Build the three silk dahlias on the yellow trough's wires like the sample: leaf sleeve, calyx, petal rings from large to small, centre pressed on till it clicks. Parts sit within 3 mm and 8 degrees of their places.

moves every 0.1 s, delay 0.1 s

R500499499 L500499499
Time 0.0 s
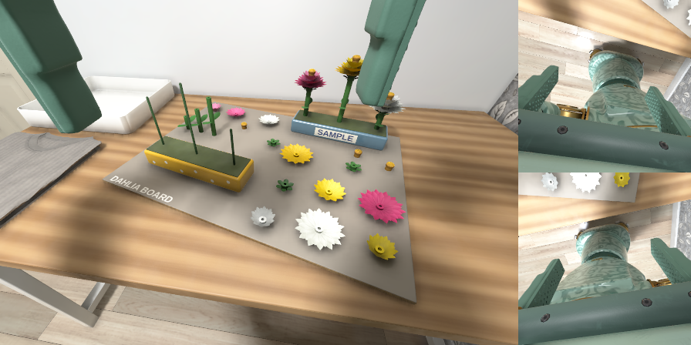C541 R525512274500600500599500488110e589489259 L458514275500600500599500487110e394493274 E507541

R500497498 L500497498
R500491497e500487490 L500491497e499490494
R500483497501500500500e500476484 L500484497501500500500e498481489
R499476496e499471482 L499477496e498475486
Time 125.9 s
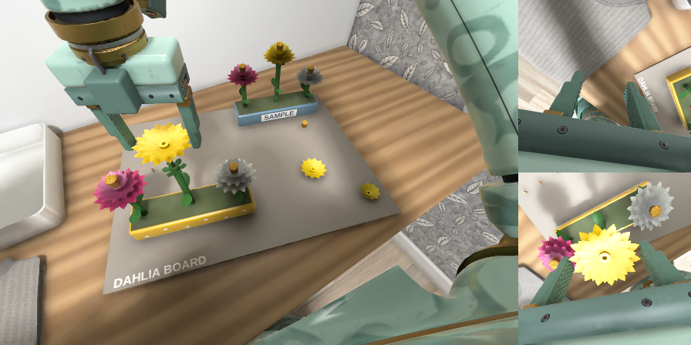C553 R461557301500600500600500504083e532503318 L396551244500600500548499588052e367525185 E476554

hold
hold
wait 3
R501500501
hold
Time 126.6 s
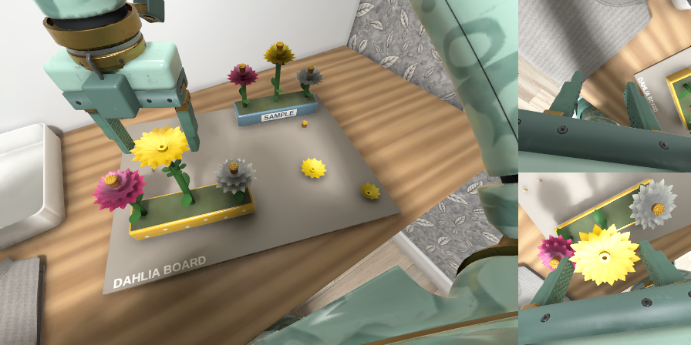C553 R461557301500600500600500504083e532503318 L396551244501600500548499588052e367526185 E476554

hold
hold
R500501500
R500503500
R500506500
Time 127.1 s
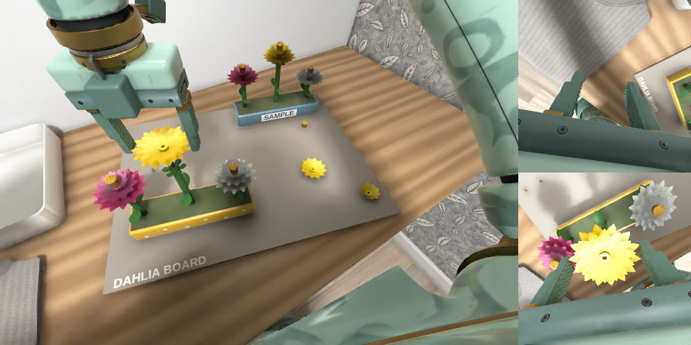C553 R461558301500600500600500504083e532504318 L396551244501600500548499588052e367526185 E476554

R501509500
R501517500
R500523500
R500518500
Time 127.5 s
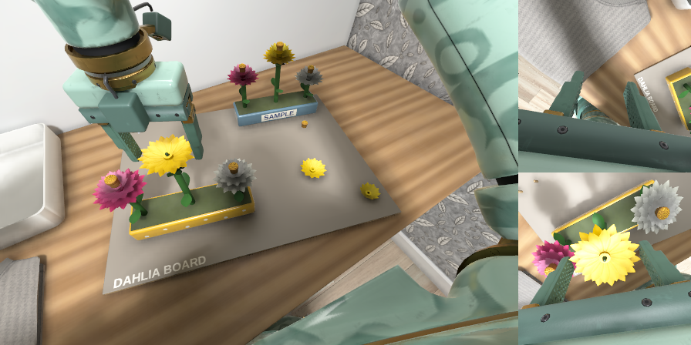C553 R461566301500600500600500504083e532507320 L396551244501600500548499588052e367525185 E476554

R501508499
hold
hold
R500500500
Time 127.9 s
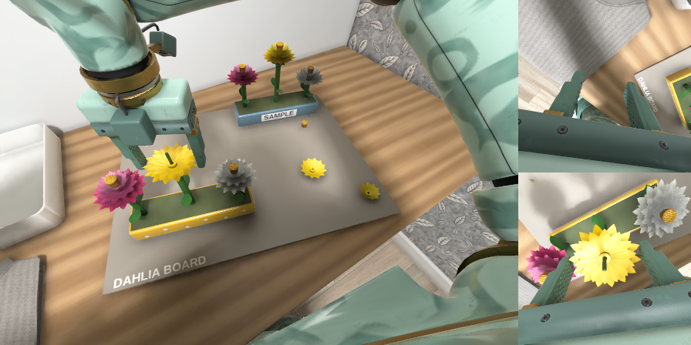C553 R461567301499600500600501504083e532509320 L396551244501600500548499588052e367525185 E476554

hold
hold
R500500500500500500509
hold
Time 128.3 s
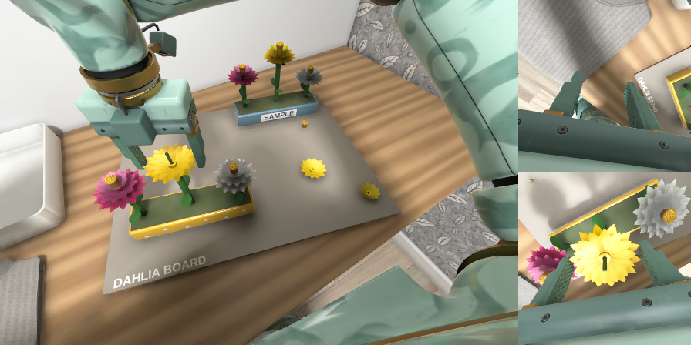C553 R461567301500600500600500504092e532509320 L396551244501600500548499588052e367526185 E476554

hold
hold
R501495500
R502486501
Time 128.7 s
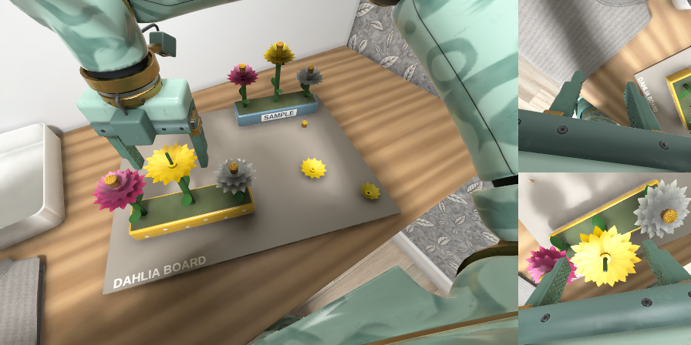C553 R461566301500600500600500504092e532508320 L396551244501600500548499588052e367525185 E476554

R508480506500500500497
R520480516500501500500
R533487524500501500497
R542498527e543505509
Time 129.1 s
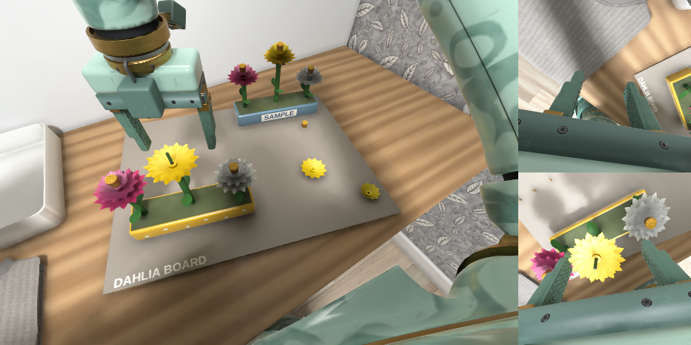C553 R471559309499600500600501503086e541504321 L396551244501600500548499588052e367526185 E476554

R546510525500500500497e546512509
R546521521e547513506
R545528517500501499497e545515504
R544531513e542518501
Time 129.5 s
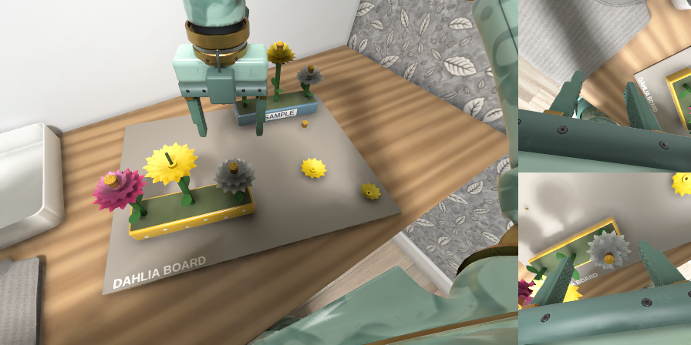C553 R491569318499600500600501502080e562510323 L396551244501600501548499588052e367525185 E476554

R542534511500501499497e541520499
R541534510e541520496
R542535510500501500497
R542535510
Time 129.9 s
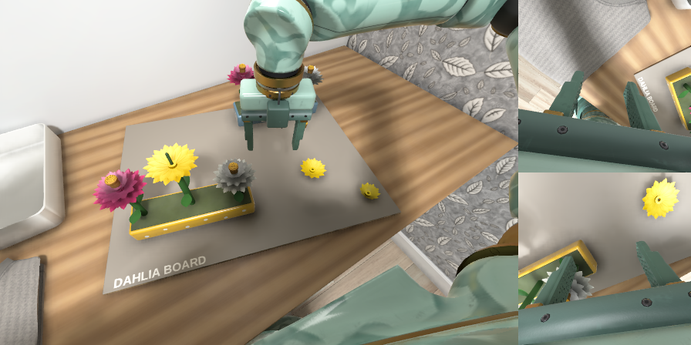C553 R507582323499600500600501501074e580520322 L396552244501600500548499588052e367526185 E476554

R542535511
R542534511501501499500
R537531511
R529525509
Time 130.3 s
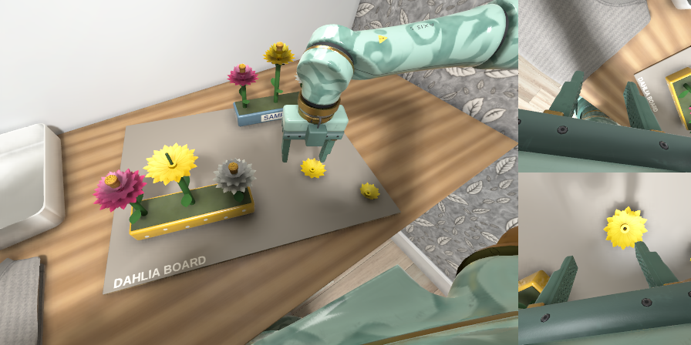C553 R526599328499600501600501500074e595528316 L396552244501600500548499588052e366526185 E476554

R518517506500500500497
R508508503
hold
hold
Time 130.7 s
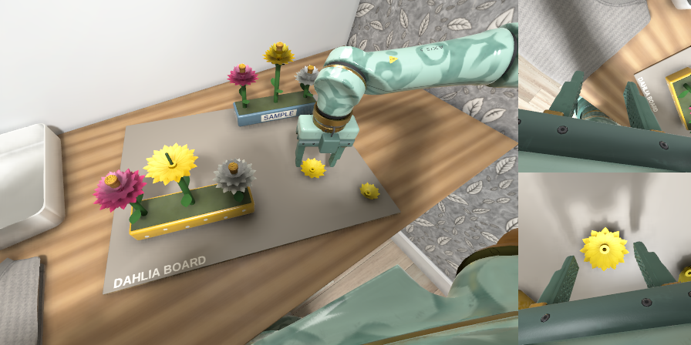C553 R529602330499600501600501500071e599531313 L396552244501600500548499588052e367526185 E476554

hold
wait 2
R500505499
R500510499500500500497
R500511499
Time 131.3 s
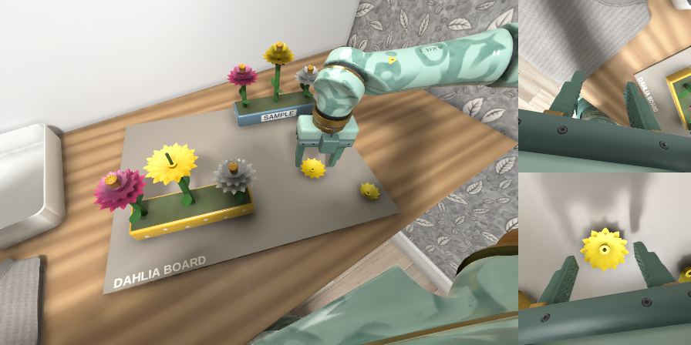C553 R529604329499600501600501500070e599532314 L396552244500600500548499588052e367526185 E476554

R500508499
R500505499
R500503500
hold
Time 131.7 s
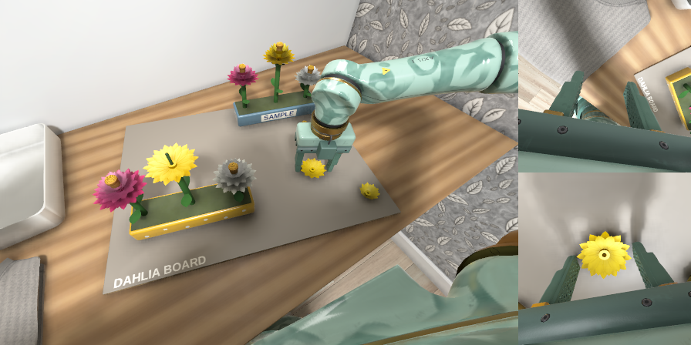C553 R529607329499600501600501500068e598533314 L396552244500600500548499588052e367526185 E476554

hold
R500499500500500500497
hold
R500499500500500500497
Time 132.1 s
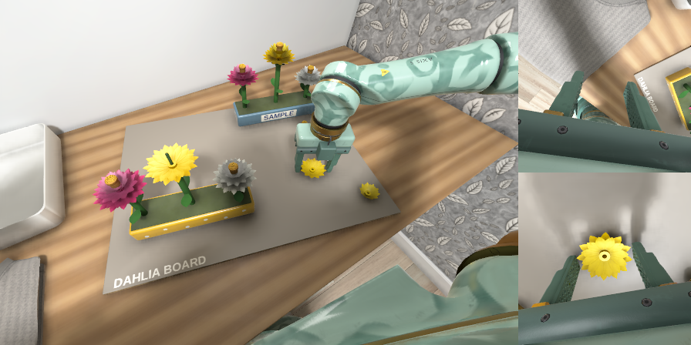C553 R529607329499600501600501500065e598533314 L396552244500600500548499588052e367526185 E476554

hold
R500500499500500500497
hold
R500498499
R498489498
R493478496
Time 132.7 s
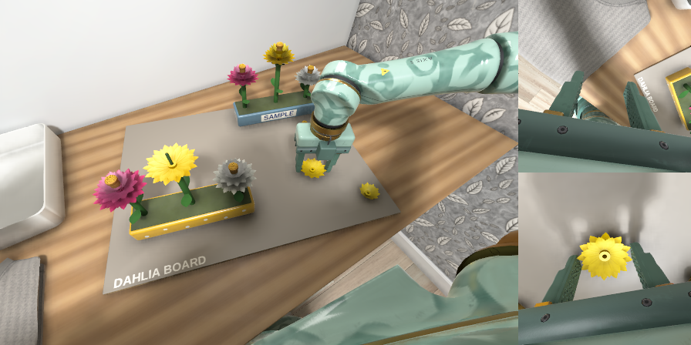C553 R529605329499600501600501500063e598532314 L396552244500600500548499588052e366526185 E476554

R482469491
R472463487
R467461484
R465461483
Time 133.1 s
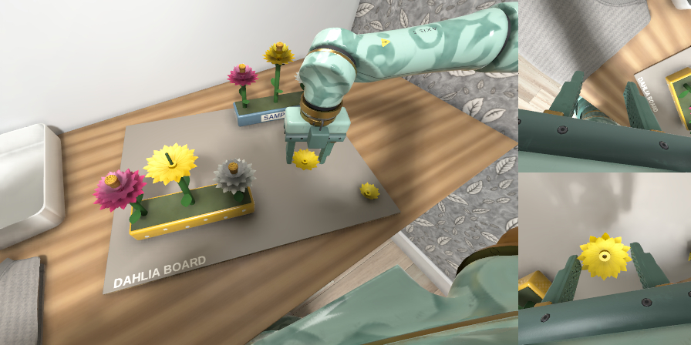C553 R518590324499600501600501500063e590525318 L396552244500600500548499588052e367526185 E476554

R464461484
R463462484
R462464484
R461465484e460476505
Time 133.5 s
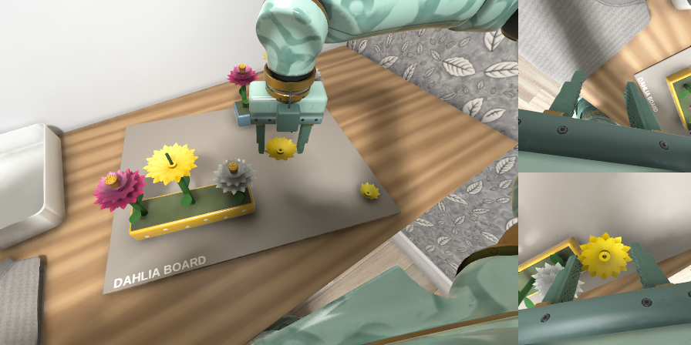C553 R499572316500600500600500500063e575516323 L396552244500600500548500588052e367526185 E476554

R460466484e459476501
R458468484
R456471484
R455475483
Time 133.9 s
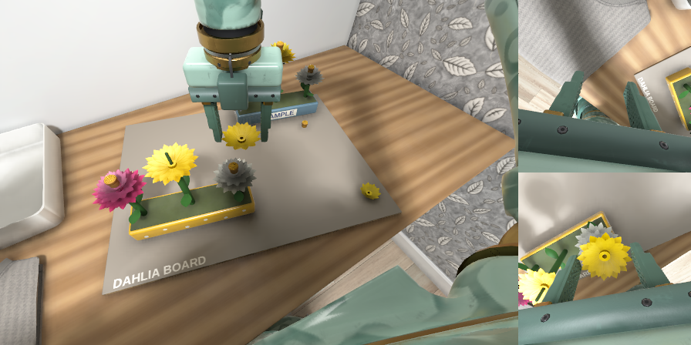C553 R483559310500600500600500500063e555506322 L396551244500600500548499588052e367525185 E476554

R453482482
R453489482
R463498484
R475505489
